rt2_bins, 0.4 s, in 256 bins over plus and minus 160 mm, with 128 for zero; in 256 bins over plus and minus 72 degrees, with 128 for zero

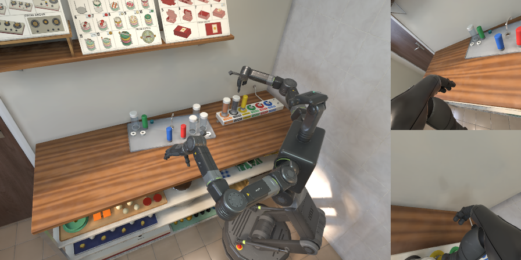R 555 -570 1053, 0 0 -100, 37 -93 0, 70, tips 15 4 125, 24 89 125, 6 90 125, -10 40 66, -22 39 59. L 511 339 1109, 0 0 -100, -100 0 0, 96, tips 15 12 123, 21 -106 124, 4 -106 125, -13 -107 122, -28 -104 102. Base. Camera 56 1009 2064, 36 -65 -68, -86 -52 4

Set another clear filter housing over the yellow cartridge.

0 126 126 128 128 128 128 68 128 128 128 128 128 128 128 128 128 128 128 128 128 128 128 125 126 130 128 128 128 0 128 128 128 128 128 128 128 128 128 128 128 128 128 128 128 139 142 129
